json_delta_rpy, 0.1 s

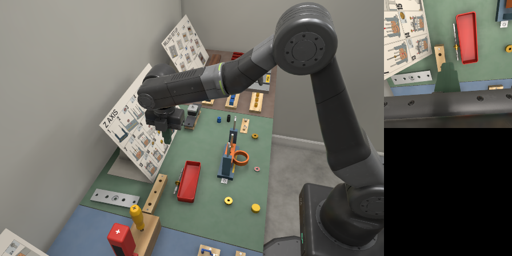R 631 -74 214, 0 0 -100, -100 1 0, 0. Base. Camera 382 483 811, 21 -71 -67, -96 -27 -2

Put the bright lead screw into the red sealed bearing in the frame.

{"arm": {"position": {"x": -4.3, "y": 3.4, "z": -8.5}, "rotation": {"roll": 0.3, "pitch": -0.3, "yaw": 5.5}, "grip": 0.20}}
